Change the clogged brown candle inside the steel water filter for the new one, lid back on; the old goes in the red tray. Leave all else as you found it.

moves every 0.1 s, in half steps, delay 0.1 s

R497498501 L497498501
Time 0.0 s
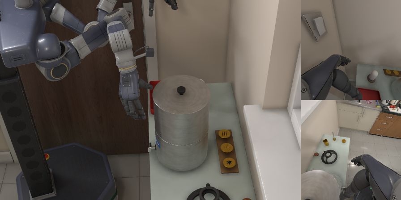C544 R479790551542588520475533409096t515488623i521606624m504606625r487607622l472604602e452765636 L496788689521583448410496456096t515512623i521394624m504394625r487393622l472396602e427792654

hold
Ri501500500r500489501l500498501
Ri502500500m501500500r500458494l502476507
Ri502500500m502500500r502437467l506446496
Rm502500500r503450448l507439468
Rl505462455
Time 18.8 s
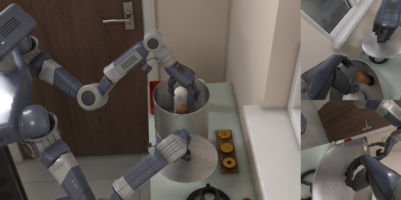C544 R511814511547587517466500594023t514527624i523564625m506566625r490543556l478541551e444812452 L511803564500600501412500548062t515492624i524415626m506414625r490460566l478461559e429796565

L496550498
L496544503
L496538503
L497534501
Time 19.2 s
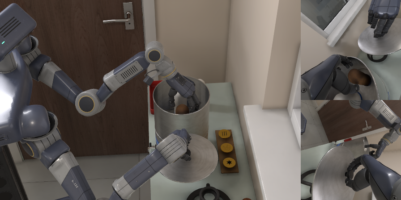C544 R511814511547587517466500594023t514527624i523564625m506566625r490543556l478541551e444812452 L511813564501600501412500548062t515492624i524415626m506414625r490460566l478461559e427803565

L497520501
Rt501515496m500490496
L496498503
Lt500496500i500504500m500504500
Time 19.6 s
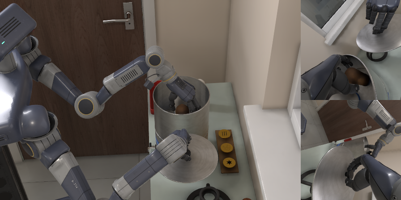C544 R511814511547587517466500594024t515527624i523564625m506566625r490543556l478541551e444812452 L511816564501600500412500548062t515492624i524415626m506414625r490460566l478461559e426805565

Lt500488500i500511500m500512500
Li500511500m500512500
Lt500489500i500512500m501512500
Lt500497499i500500499m500499499
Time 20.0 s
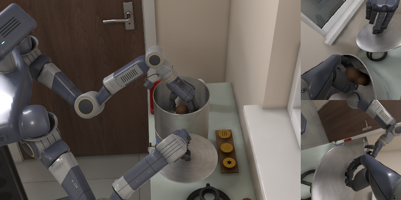C544 R511814511547586517466500594024t515527624i523564625m506566625r490543556l478541551e444812452 L511816564501600501412500548043t515484625i524425626m506426626r490460566l478461559e426805565

Lt501484497i499505499m500504498r500499498l501500498
Lt502470492i498511497m499510495r500500497
Lt503465489i498515496m500514495r500500497l501500497
Lt503463489i498519496m500517495r500500497
Lm500517495r500500497l501500498
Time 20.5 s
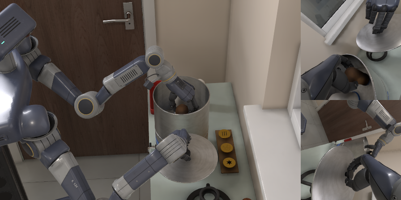C544 R511814511547586517466500594024t515527624i523564625m506566625r490543556l478541551e444812452 L511816564500600501412500548041t516482624i523426625m506426624r490460563l479461556e426805565

Li499519496r500500497l500500498
Lt502463488r500500497l500500498
hold
Lr500499497l500499498
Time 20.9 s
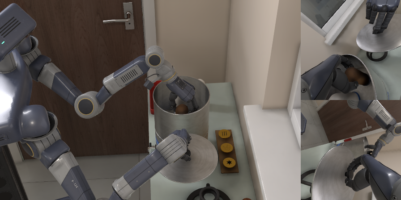C544 R511814511547587517466500594024t515527624i523564625m506566625r490543556l478541551e444812452 L511816564500600501412500547040t516483624i524427625m506427625r490460559l479461554e426805565

L497500501500496500500
L497502501500488500500
L497502501498480499500r500499499l500499499e491502487
L497502501498470499500
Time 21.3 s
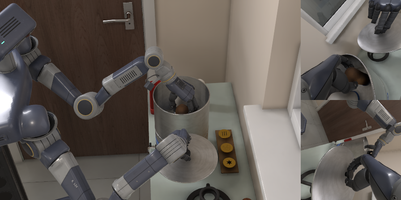C544 R511814511547586517466500594024t515527624i523564625m506566625r490543556l478541551e444811452 L511816564501600500408500540040t513482624i525427625m507427625r490459557l478459552e425806564

L499502502500458500500
L498500504502446501500t508464489i497516496r499499499l500499499
L498498504500426500500t508466490i497514496m499515495
L496498503500408500500t508468491r500498499
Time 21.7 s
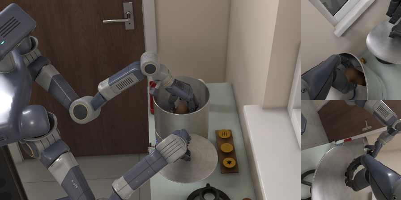C544 R511814511547587517466500594024t515527624i523564625m506566625r490543556l478541551e444812452 L511816564500600500400500500040t513482624i524427625m507427625r490458556l478458551e421807560

L497498501500400500500t506469492i498513497m499514496
L497496501501400498500i498514497r500499500
L496496500501402498500t505468491i498515497
L498496499501406498500t504474494i499512498m499511497
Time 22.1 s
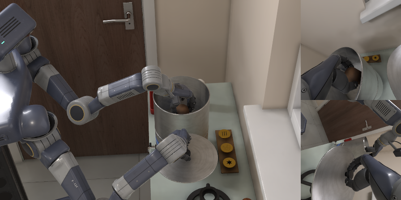C544 R511814511547587517466500594024t515527624i523564625m506566625r490543556l478541551e444811452 L511816564500600500427500432041t515482624i524426626m506426625r490457556l478458551e422801557

L497496501500422500500t501490499i500505499m500505499
L497496501500444500500t500501500i500500499m501500500
Lt500502500i500498500m501498500
L496498500500504500500t501503500i500497500m500497500
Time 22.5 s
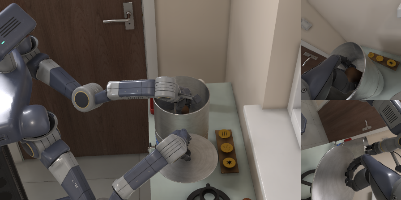C544 R511814511547587517466500594024t515527624i523564625m506566625r490543556l478541551e444811452 L512816564500600500461501408044t514484624i524425625m507424626r490457556l478458551e428789559

L496498500500538500500t501504499i500496500m500497499
L496498500499566502500t501507500i500493500m500493500r500500503l500501501e467562481
L495500502499582502500t500504500i500495500m500495500r500502506l501502505
L496500504500592500500r500504505l500502504
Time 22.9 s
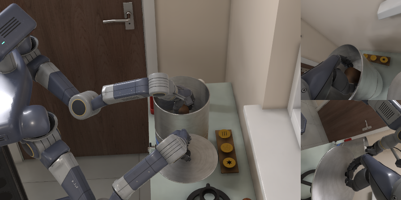C544 R511814511547586517466500594024t515527624i523564625m506566625r490543556l478541551e444812452 L511816563500600500426500433057t515490624i524418625m507418625r490457559l478459552e422800556

L496498503500596500500t500499500r500502505l501502506
L496498503500598500500r500499503
L496500503500598500500r500499503l501500504
L496500503500598500500r500500502l500500502
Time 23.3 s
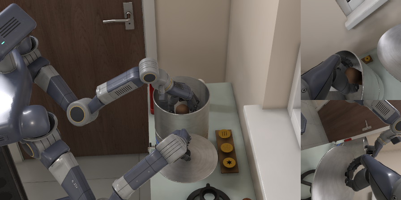C544 R511814511547587517466500594024t515527624i523564625m506566625r490543556l478541551e444812452 L511816564500600500400500499056t515489624i524418625m507418625r490459564l479461558e421807559

L497498501500592500500l500500501e530482530
L497498501500582500500t500499500i500501500m500501500r500501501
L496498500500550500500t500490500i500509500m500509500
L496498503498506499500t500488500i500512500m500512500
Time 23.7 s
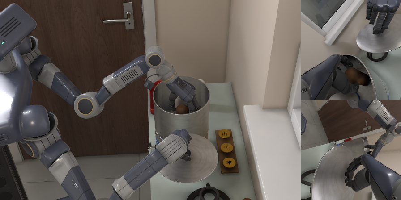C544 R511814511547587517466500594024t515527624i523564625m506566625r490543556l478541551e444812452 L511816564500600501415500553052t515487624i524420626m507420625r490460566l478461559e426804565

L497498501500460500500t500493500i500508500m500508500
L496498500500422500500t500492499i499501499m500501499r500500499l500500499e470516465
L496498500500404500500t502478495i499507498m499506497r500500497l501500498
L496498500500398500500t504466489i498514496m499513494l501500497
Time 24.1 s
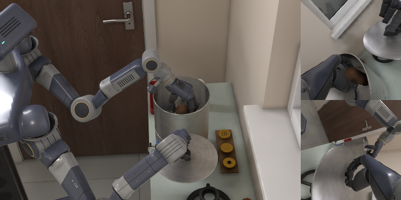C544 R511814511547586517466500594024t515527624i523564625m506566625r490543556l478541551e444812452 L511816564499600500400500508040t514481624i524426625m506426625r490460564l479461558e421806559

L498498499501396498500t505467490i498515497m499514495r500500497
L500496500501394498500t505465488i498519495m500518494r500500497l501499497
L500496500501396498500r500500497
L500496500503400499500t504467489i498518496m500517495l500500498
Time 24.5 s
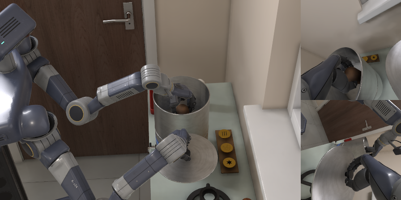C544 R511814511547586517466500594024t515527624i523564625m506566625r490543556l478541551e444812452 L511816564500600499424499436038t514479624i524426625m506427624r490460561l479460555e422801556

L499496502503416499500t502483497i499509499m500508498r500500499l500501500
L497496501502438496500t501500500i500499500m499500500r500500502l500500501
L496496503501468498500t501502500i500498500m500499500r500500502
L496496503500496500500t501503500i500497500m500498500l500500501
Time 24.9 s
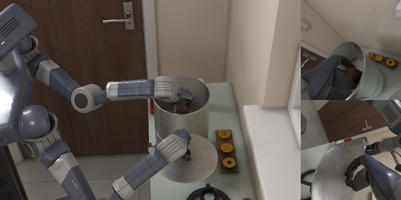C544 R511814511547587517466500594024t515527624i523564625m506566625r490543556l478541551e444812452 L511816564500600500460500408042t513481624i524424625m505425625r490460561l479461555e427789559

L497498501500528500500t501503500i500497500m500497500
L497498501500558500500t501508500i500493500m500492500r500500501l500500502e471554481
L495498502500576500500t501506500i500495500m501493500r500500502
L495500502500588500500
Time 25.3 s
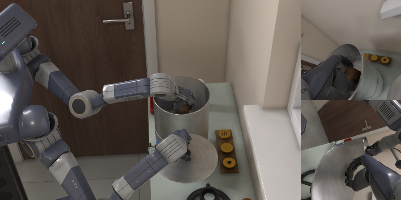C544 R511814511547587517466500594024t515527624i523564625m506566625r490543556l478541551e444811452 L511816563500600500430500429055t514488624i524418625m505418625r490460563l479461557e422799556

L496500503500596500500t501501500m501500500r500500502l500500502
L496498503500598500500r500500502
L496498503500598500500
L496500503500598500500r500500501l500500501
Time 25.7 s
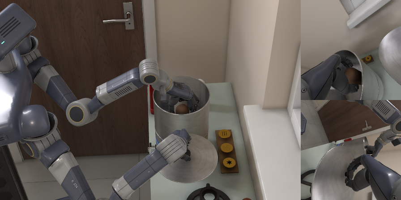C544 R511814511547587517466500594024t515527624i523564625m506566625r490543556l478541551e444811452 L511816563500600500400500494056t515489624i524418625m506418625r490460565l478461559e420806558

L496498503500594500500e529484528
L496498503500586500500
L497498501500562500500t500493500i500507500m500507500
L497498501498518499500t500488500i500512500m500512500
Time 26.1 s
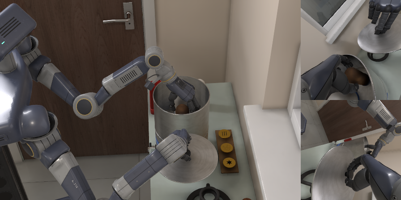C544 R511814511547587517466500594024t515527624i523564625m506566625r490543556l478541551e444812452 L511816564500600501415500552053t515488624i524419625m506419625r490460566l478461559e426803564

L496498500498472499500t500488500i500511500m500511500
L496498500500434500500t500495500i499500500m500500499
L496498500502408501500t502482497i499504499m500504498r500499498l501500498e469514464
L496500500503398499500t504469491i498512497m499511495r500500497
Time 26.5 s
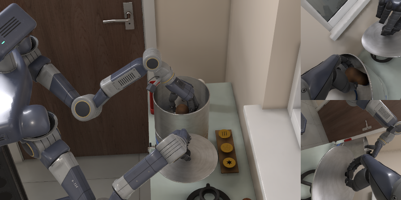C544 R511814511547586517466500594024t515527624i523564625m506566625r490543556l478541551e444812452 L511816564499600500401499513042t514482625i523425625m506425625r490460565l479461559e422806560

L498498499501396498500t505466489i499516496m499514495l501500497
L500498500501396498500t505464488i498520495m499519494r500500497
L500498500501396498500i498520495r500500497l501500498
L500496500501398498500l500500498
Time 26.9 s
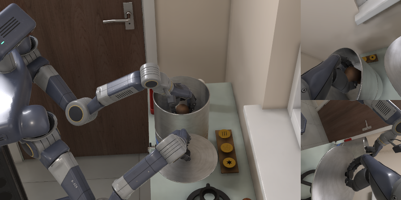C544 R511814511547586517466500594024t515527624i523564625m506566625r490543556l478541551e444812452 L511816564500600499420499440039t513480624i524426625m505426624r491460561l479461556e421802556

L499496502503410499500t503478495i499512498m500511497
L499496502503432499500t501496500i500502500m500502500r500500501l500500501
L497496501501456498500t501501500i500498500m500499500
L496498503501478498500t501502500i500497500m500498500
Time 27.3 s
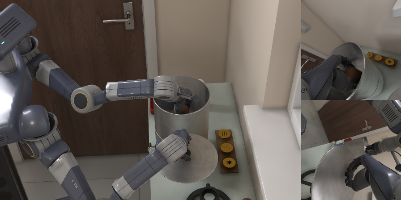C544 R511814511547587517466500594024t515527624i523564625m506566625r490543556l478541551e444812452 L511816564500600500460500408042t512482624i524425625m505425625r491460561l479461556e427788559

Lt501503500i500496500m500497500
Lt501507500i500494500m500494500r500500501l500500501
Lt502507500m501493500r500500502l500500502
Lt501504500m501497500
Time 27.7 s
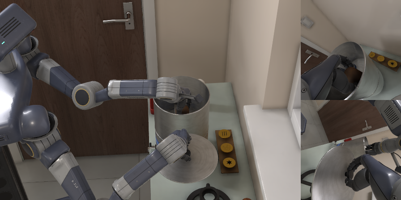C544 R511814511547587517466500594024t515527624i523564625m506566625r490543556l478541551e444812452 L511816564500600500463500407054t514488624i524419625m505419625r491460563l479461557e428787559

Lt501501500r500500502l500500502
L494496504r499500502
hold
Lr500500501l500500501
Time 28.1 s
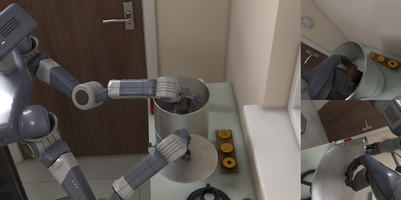C544 R511814511547587517466500594024t515527624i523564625m506566625r490543556l478541551e444812452 L511815564500600500463500407056t515489624i524418625m506418625r490460565l479461559e428788559

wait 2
L495498502500506500500
L495498502500518500500
L496500500500544500500e476546481
L497500501500570500500
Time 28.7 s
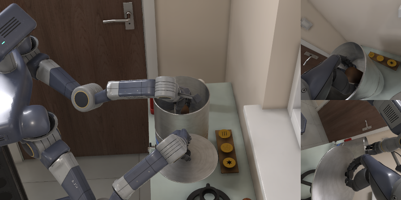C544 R511814511547587517466500594024t515527624i523564625m506566625r490543556l478541551e444812452 L511815564500600500453500412056t515489624i524418625m506418625r490460565l479461560e425793557

L496498503500586500500
L496498503500594500500
L496498503500596500500
L496500503500598500500
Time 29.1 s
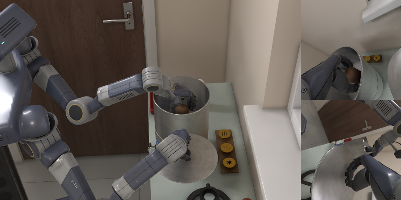C544 R511814511547587517466500594024t515527624i523564625m506566625r490543556l478541551e444812452 L511816564500600500409500458056t515489624i524418625m506418625r490460565l479461560e419805556

L496500503500598500500e513502518
L496498503500598500500
L496496503500590500500
L496498503500578500500t500497500i500503500m500502500
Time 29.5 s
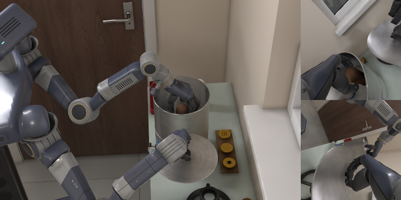C544 R511814511547587517466500594024t515527624i523564625m506566625r490543556l478541551e444812452 L511815564500600500404500529056t515489624i524418625m506418625r490460565l479461560e424804561

Lt500489500i500511500m500511500
L496498500498496499500t500488500i500512500m500512500
L494500499500452500500t500498500i500501500m500501500
L496498500500418500500t502487498i499504499m500503499r500499499l500500499e469516464
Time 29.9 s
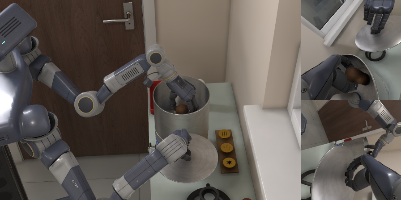C544 R511814511547587517466500594024t515527624i523564625m506566625r490543556l478541551e444812452 L511815564500600500411500545042t514483625i524426626m506426626r490460565l479461560e424804562

L496498500500402500500t504473493i498511497m500510496r500500497l501500497
L497498501501396498500t505465489i498517496m500516495
L498498499501396498500i498517496m500515495r500500497l501499497
L498498499501396498500t504465488i498521495m499518494r500500497l501500498
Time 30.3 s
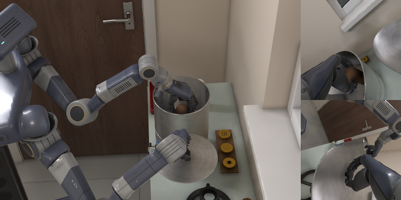C544 R511814511547586517466500594024t515527624i523564625m506566625r490543556l478541551e444812452 L511816564500600500403500475039t515480624i524425625m506426625r491460563l479461557e419805556

L500498500501398498500t504465488l500500498
L499498502503402499500t503470491i498518496m500516495r500500498l500500498
L498496504503420499500t502487498i499507499m501506499r500499500l500499500
L498496504501442498500t501500500i500499500m501499500r500500501l500500501
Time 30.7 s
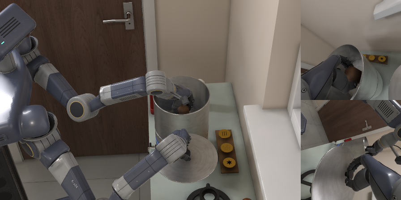C544 R511814511547586517466500594024t515527624i523564625m506566625r490543556l478541551e444812452 L511816564500600500445500417039t514480624i524426625m506426625r491460560l479460554e425793557

Lt501501500i500497500m500498500
L496498503500502500500t501502500i500496500m500497500r500500501
Rt501514496m499489495 L497498501500536500500t501502500i500496500m500496500
L497500501500564500500t501507500i500494500m500494500r500500502l500500502e468558479
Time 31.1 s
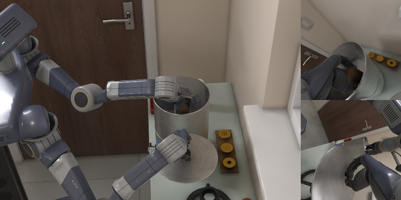C544 R511814511547587517466500594024t515527624i523564625m506566625r490543556l478541551e444812452 L511815564500600500455500411046t514483624i524422625m506423625r491460561l479460555e425793557

L495500502500582500500i500496500
L495498502500592500500t500504500r499500503l500501502
L496498503500598500500l500500502
L496498503500600500500
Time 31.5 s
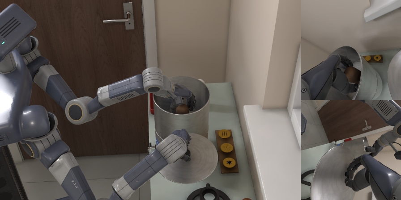C544 R511814511547586517466500594023t516526624i523564625m505566624r490543556l478541551e444812452 L511815564500600499411500455056t515489624i524418625m506418625r490460564l479461558e419804555

Rm501491496 L496498503502598501500r500500502
L498500504500598500500e523490525
L496498503498592499500l501500501
L495498502500582500500t500499500i500501500m500501500
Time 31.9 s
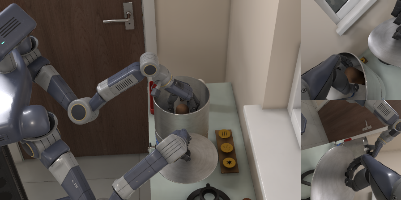C544 R511814511547587517466500594024t516526624i523564625m506566624r490543556l478541551e444811452 L511816564500600500403500526056t515489624i524418625m506418625r490460566l478460559e423804560

Rt499515496i500496499 L497498501501550498500t500491500i500509500m500509500
L497498501498504499500t500488500i500512500m500512500
L496498500500460500500t500488500i500511500m500510500
L496498500500424500500t501494499i499503499m500501499r500500499l500500499e469516464
